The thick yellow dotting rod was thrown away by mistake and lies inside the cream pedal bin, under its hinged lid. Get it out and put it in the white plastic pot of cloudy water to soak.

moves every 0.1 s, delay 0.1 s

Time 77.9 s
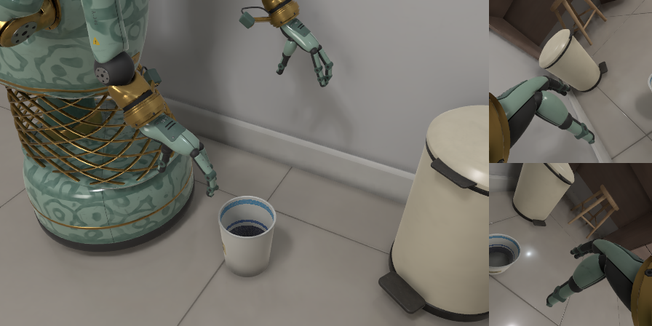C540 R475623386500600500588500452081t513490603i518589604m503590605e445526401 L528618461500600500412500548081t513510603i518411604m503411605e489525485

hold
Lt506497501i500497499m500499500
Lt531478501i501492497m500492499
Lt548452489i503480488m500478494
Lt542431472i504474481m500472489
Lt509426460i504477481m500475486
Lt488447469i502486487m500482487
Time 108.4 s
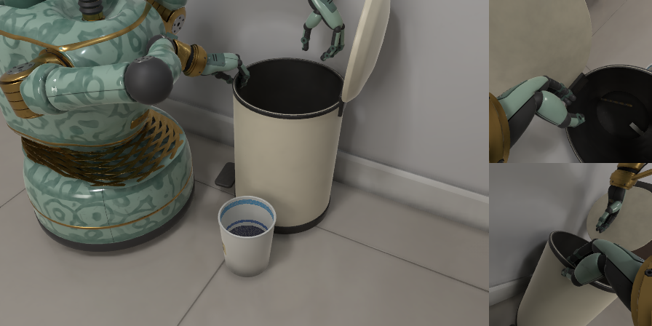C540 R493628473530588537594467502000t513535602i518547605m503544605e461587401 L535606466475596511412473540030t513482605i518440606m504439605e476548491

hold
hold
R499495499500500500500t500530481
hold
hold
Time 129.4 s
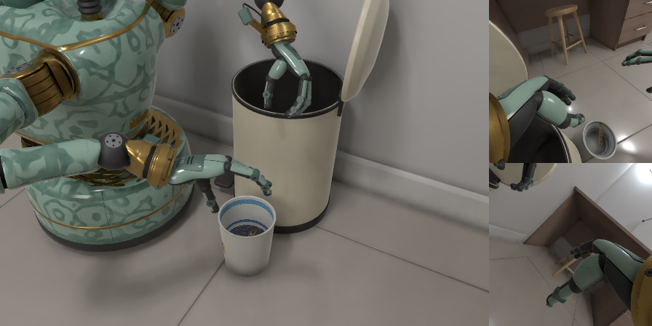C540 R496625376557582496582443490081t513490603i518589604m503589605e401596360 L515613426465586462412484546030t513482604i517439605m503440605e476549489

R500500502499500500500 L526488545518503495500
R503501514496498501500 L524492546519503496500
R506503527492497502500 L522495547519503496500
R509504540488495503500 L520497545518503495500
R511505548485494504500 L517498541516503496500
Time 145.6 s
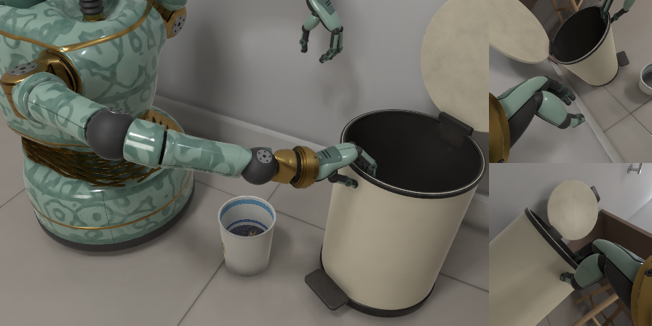C540 R547630393560579516575438522004t511527603i517542602m503546606e451595380 L534607465476596511413473542030t513482604i517439605m503440605e474548490

R499497500
hold
Rt507532482m497488492
R497496501500500499500
hold
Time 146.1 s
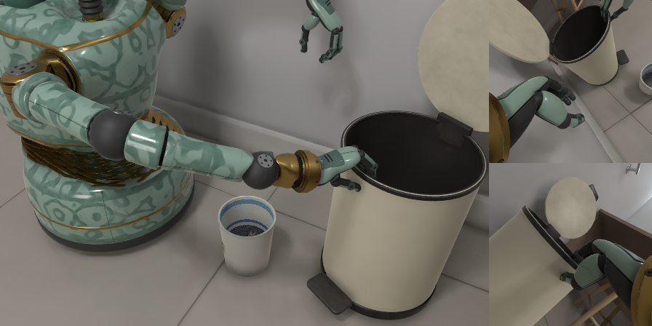C540 R548630391561578515575437522003t511527603i517542602m505544605e452596380 L534607465476596511413473542030t513482604i517439605m503440605e474548490

Rt509533482m500488493
hold
R500500501500500499500t506522491i500491495m500493496 Lt500504500i500496500m500496500
Rt501504499i500498499m500499499
Rt500499500i500501500m500501500 Lt500504500
R499499501t500499500i499503501m500503500
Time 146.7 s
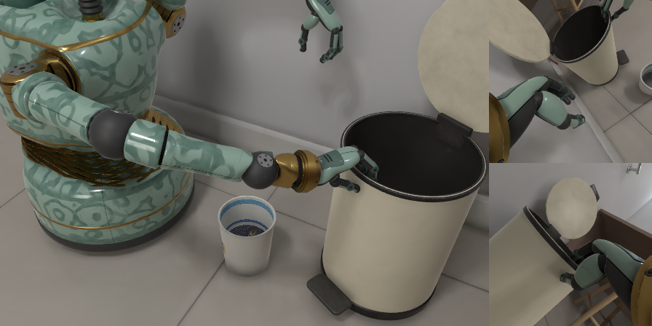C540 R548630391560578515575438522005t510525603i518541602m503544605e452596380 L534607465476596511413473542035t513484604i517436605m503437605e474548490

Rt501499499i500504501m500504500
Rt501497499i499508501m500509500
Rt502493500i500513501m500513500
Rt503493501i500513502m500511500
Rt502497502i500510502
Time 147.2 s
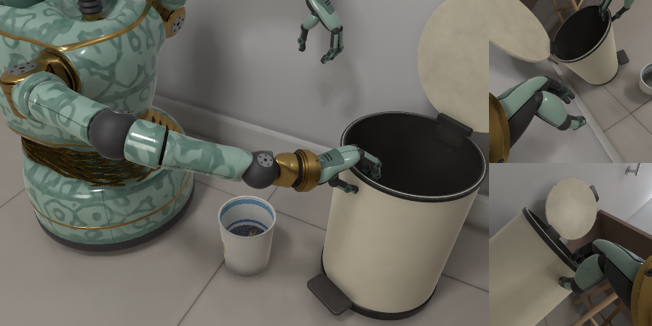C540 R548630391561578515574437522020t511519603i517550603m503554605e452596380 L534607465476596511413473542038t512486604i517435605m503436605e475548490

R499500500t501501501i500505501
R499498500 L501499499499500499500
R499493501t500502500i500501500 L505497497496498496500
R498488501501499500500 L510495495493496493500
R497484500 L514494494491495490500
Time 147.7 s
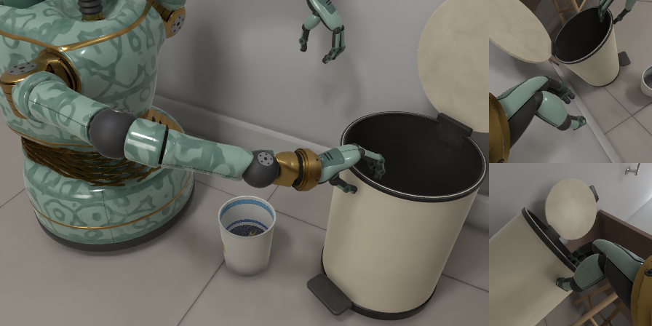C540 R548628391561578515574437522030t512517604i517560605m503560605e452595380 L535606464478597509412476542038t512486604i517435605m503436605e474548490

R496481499500500499500 L516494492490495488500
R494480499 L516494491488495487500
R490483497500502500500 L516494491488494487500
R483490493501504501500 L517493491488494487500
R477495491501506502500 L517493491488494488500
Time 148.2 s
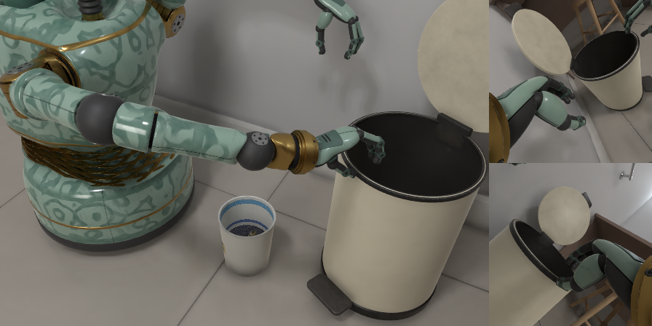C540 R545619391561577515574437521030t512518604i517560605m503560605e449588378 L544603459499599488406504535038t512486604i517435605m503436605e474547493

R474498491500507503500 L517494491488494488500
R474498491500507502500 L517494491489494487500
R474499491501507502500 L517494492488493487500
R474500491500507503500 L516494493488493488500
R475499491500507503500 L514494498488491489500
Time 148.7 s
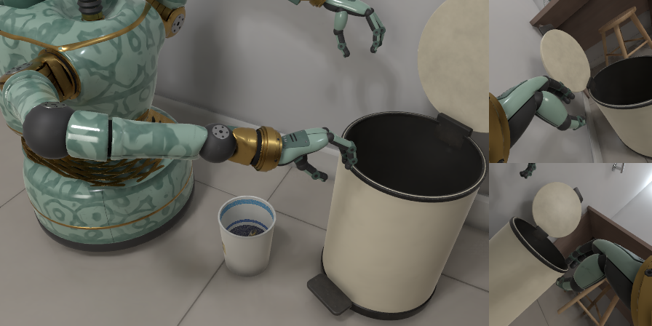C540 R532618385560580508579439511030t512518604i517560605m503560605e435586368 L555600453524592468407532520038t512486604i517435605m503436605e477548495

R475499491501507502500 L512495501489490491500
R475499491501506502500 L511495503489489492500
R477500492500506503500 L511495504489488492500
R479500493500506503500 L511495505488488491500
R482500493500505502500e486503496 L511496505488488492500
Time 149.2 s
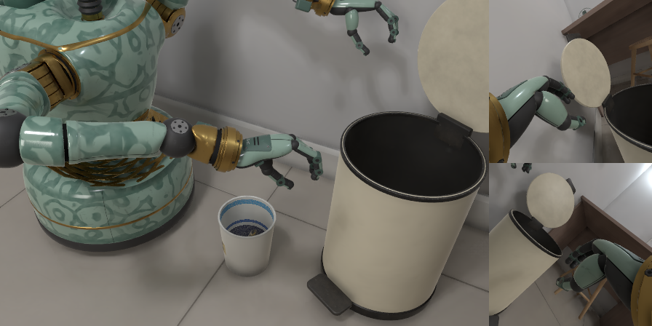C540 R518617380557582501582443500030t512518604i517560605m503560605e422585363 L563596453547577457413549494038t512486604i517435605m503436605e480550495

R485500494500504501500 L511495505489488492500
R487500496500503501500 L511495505489488492500
R490499497500503501500 L510495505489488492500
R494499498500502501500 L510495504489489493500
R497500499 L510496504490490493500
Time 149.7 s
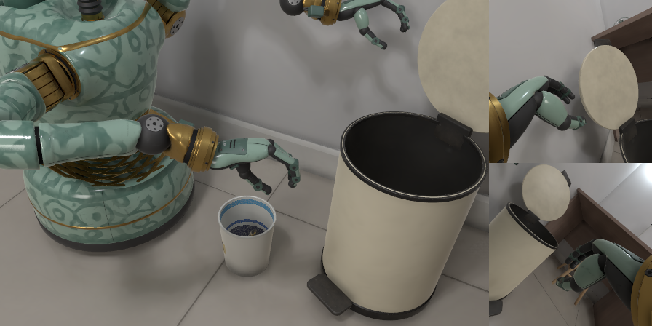C540 R511617377555583497583445494030t512518604i517560605m503560605e415586361 L570593455567559455426557464038t512486604i517435605m503436605e484553491

L508497504491491494500
L506498502493493496500
L504498501496495497500
hold
hold
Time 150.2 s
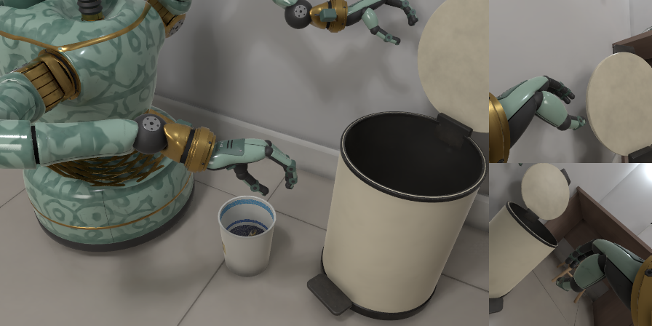C540 R510617376554584497584445493030t512518604i517560605m503560605e415586361 L574591457578546458438556445038t512486604i517435605m503436605e487556487

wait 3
R500500501 L500500502
hold
hold
R499499501
hold
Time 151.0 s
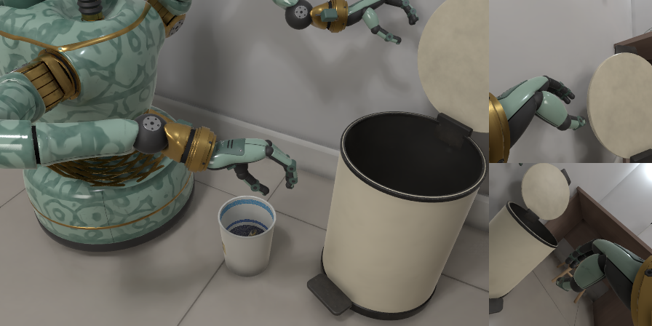C540 R510617376555584497584445493030t512518604i517560605m503560605e415586361 L574591457579546459438557445038t512486604i517435605m503436605e487556487

L500500500
L507501493499500500500
L514503485
L515504481499500498500
L511503481499502496500
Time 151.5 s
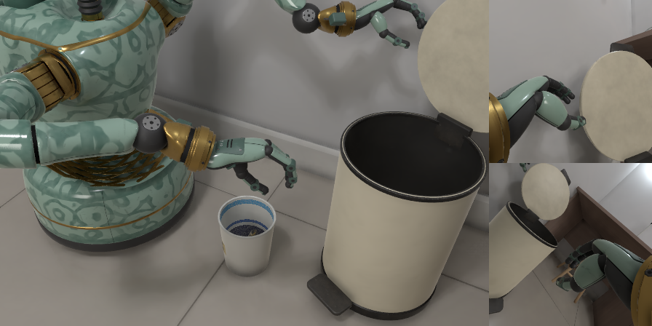C540 R510617376554584497584445493030t512518604i517560605m503560605e415586361 L579592453579545458439556445038t512486604i517435605m503436605e489558484

L500501484499504493500
L487498485499507490500
L479499484501510489500i501502500
R500500500 L475500482502511488500
L472505480504512489500i501503500
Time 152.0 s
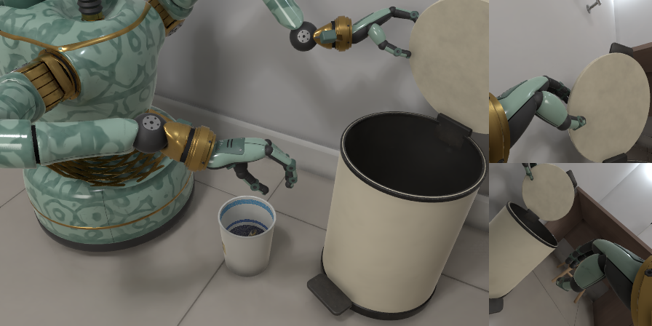C540 R510617376555584497583445493030t512518604i517560605m503560605e415586361 L574592443580532449442566452039t512486604i517434605m503436605e491562480

R500500501 L471509478506513490500
L471515476508513490500
L471520475510513492500
L474525476512511494500i500501501
L478527479512509495500
